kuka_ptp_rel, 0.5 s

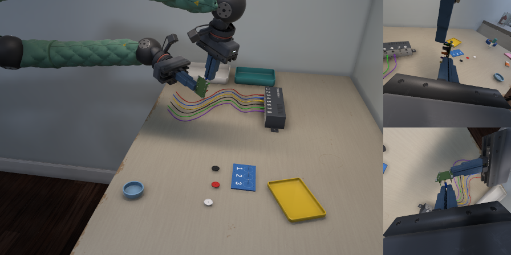R joints 109 -3 111 71 -107 -91 -61, 864 -619 187, 2 25 -97, 2 97 25, 3. L joints 71 -18 -68 47 -68 37 -57, 840 -577 147, -1 -97 -25, -100 1 0, 0. Torso joints 546. Camera 162 -1219 569, 62 59 -52, 69 -72 1

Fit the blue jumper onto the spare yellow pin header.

R: PTP_REL {A1 -0.04, A2 -0.16, A3 -0.23, A4 0.36, A5 -0.03, A6 -0.17, A7 0.65}
R: GRIP(0.0)
L: GRIP(0.2)
